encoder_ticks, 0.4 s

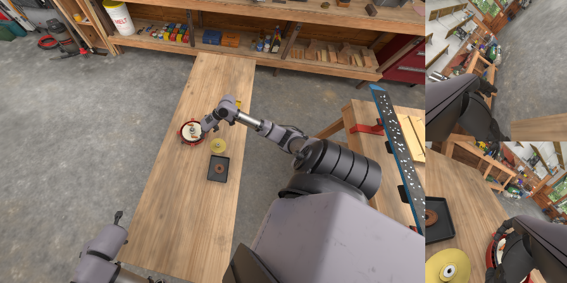R joints -3 39 108 66 -76 -48, 419 -353 106, 0 -1 -100, 51 86 0, 35, tips 15 14 112, 24 84 120, 5 43 74, -11 40 65, -27 38 59. L joints 4 4 121 147 99 -150, 451 295 159, -10 21 -97, -69 -72 -8, 96, tips 15 12 123, 26 -105 124, 5 -106 125, -16 -106 122, -40 -102 103. Torso joints 621. Base. Camera 193 -50 831, 23 -34 -91, -83 -55 0
2013,2486,3280,2800,1185,1497,35,15,14,112,24,84,120,5,43,74,-11,40,65,-27,38,59,2098,2098,3420,3720,3178,339,96,15,12,123,26,-105,124,5,-106,125,-16,-106,122,-40,-102,103,621,0,0,2048

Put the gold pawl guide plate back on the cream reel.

1891,2520,3281,2846,1277,1404,29,15,16,108,24,78,111,5,43,75,-12,40,65,-27,38,59,2099,2097,3420,3717,3177,338,96,15,12,123,26,-105,124,5,-106,125,-16,-106,122,-40,-102,103,621,0,0,2048
